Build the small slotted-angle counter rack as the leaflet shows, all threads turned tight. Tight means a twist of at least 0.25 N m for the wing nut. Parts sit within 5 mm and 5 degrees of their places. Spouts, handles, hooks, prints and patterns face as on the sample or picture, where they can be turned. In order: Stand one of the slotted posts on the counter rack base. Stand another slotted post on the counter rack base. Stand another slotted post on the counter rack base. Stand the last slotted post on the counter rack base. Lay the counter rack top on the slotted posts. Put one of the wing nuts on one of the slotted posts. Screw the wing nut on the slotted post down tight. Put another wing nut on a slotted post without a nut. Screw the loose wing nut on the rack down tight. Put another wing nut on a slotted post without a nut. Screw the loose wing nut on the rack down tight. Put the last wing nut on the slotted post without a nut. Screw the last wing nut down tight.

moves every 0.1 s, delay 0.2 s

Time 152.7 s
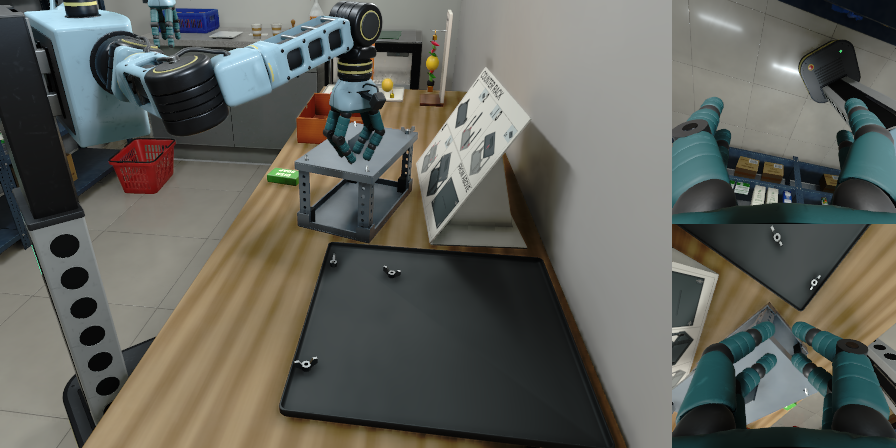C529 R507588466501600500410501456016t519484631i519516631m481516631r481484631e449549422 L383561616500600500514500401111t519566631i519434631m481434631r481566631e313532633

R481562478500514501500
R487565487500514501500
R493560493500512500500
R496549497500510500500
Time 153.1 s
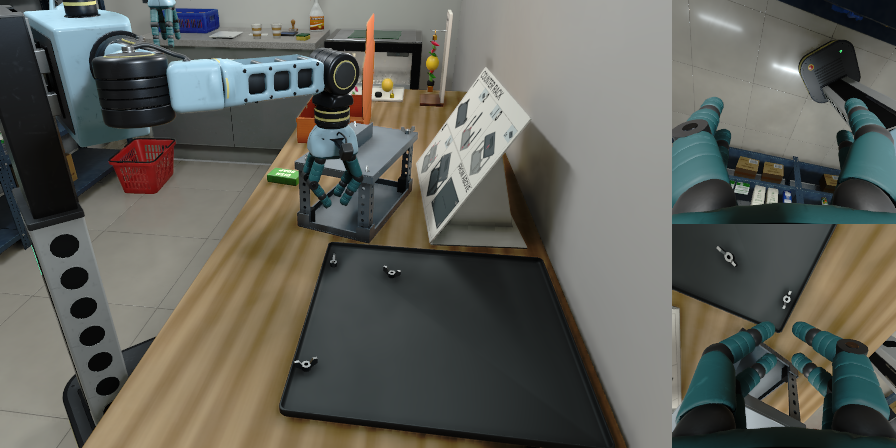C529 R498606455500600500404500472016t519484631i519516631m481516631r481484631e434545415 L383561616500600500514500401111t519566631i519434631m481434631r481566631e313532633

R498531498
hold
hold
hold
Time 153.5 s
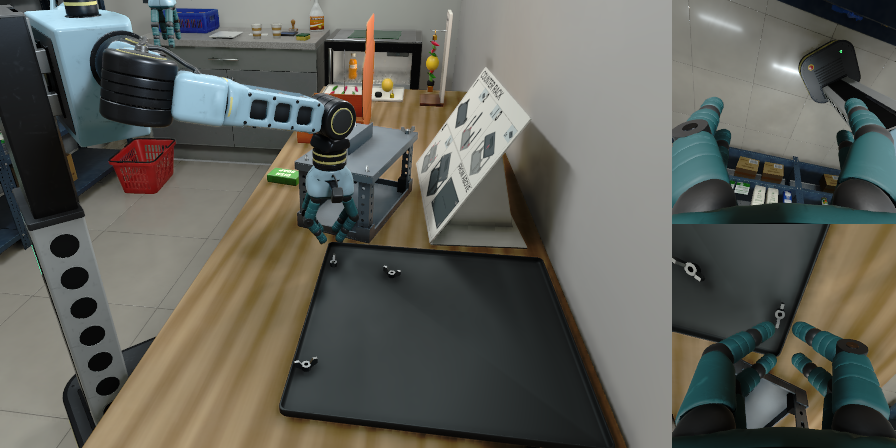C529 R497622454499600500402499482016t519484631i519516631m481516631r481484631e435545415 L383561616500600500514500401111t519566631i519434631m481434631r481566631e313532633

hold
R502504497500507506500
R506510494500515513500
R509514491500520518500
R510515491499520519500
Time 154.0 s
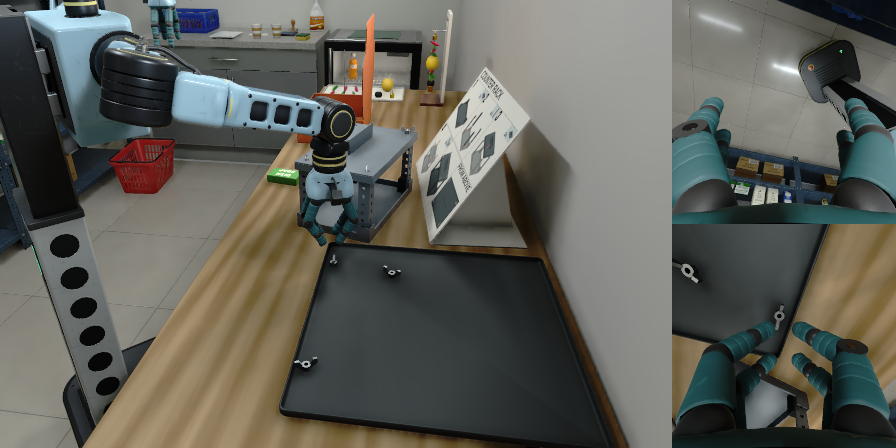C529 R497622454499600500402499483016t519484631i519516631m481516631r481484631e435545416 L383561616500600500514500401111t519566631i519434631m481434631r481566631e313532633

R507517493499515513500
R503519496499508507500
R499518498
R498514499
